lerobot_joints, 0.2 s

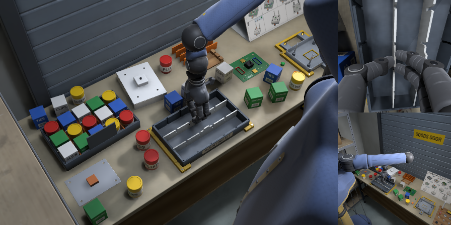R joints 87 63 -122 119 -60 -12 -13, 510 -385 59, -9 7 -99, -90 42 11, 0, tips 0 -11 176, 15 10 178, -15 10 178. Torso joints 913. Base. Camera 125 452 1268, 32 -52 -79, -85 -52 0
{"j1.pos": 86.6, "j2.pos": 63.2, "j3.pos": -121.8, "j4.pos": 119.4, "j5.pos": -59.6, "j6.pos": -11.6, "j7.pos": -13.1, "grip.pos": 0, "thumb_x.pos": 0.0, "thumb_y.pos": -10.6, "thumb_z.pos": 175.9, "index_x.pos": 15.2, "index_y.pos": 9.7, "index_z.pos": 177.5, "middle_x.pos": -15.2, "middle_y.pos": 10.1, "middle_z.pos": 177.9, "t1.pos": 913.2, "forward.pos": 0.0, "left.pos": 0.0, "turn_left.pos": 0.0}

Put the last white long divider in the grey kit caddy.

{"j1.pos": 86.6, "j2.pos": 63.2, "j3.pos": -121.8, "j4.pos": 119.5, "j5.pos": -59.7, "j6.pos": -11.6, "j7.pos": -13.0, "grip.pos": 0, "thumb_x.pos": 0.0, "thumb_y.pos": -12.4, "thumb_z.pos": 176.1, "index_x.pos": 15.2, "index_y.pos": 11.9, "index_z.pos": 177.7, "middle_x.pos": -15.2, "middle_y.pos": 12.3, "middle_z.pos": 178.0, "t1.pos": 913.1, "forward.pos": 0.0, "left.pos": 0.0, "turn_left.pos": 0.0}
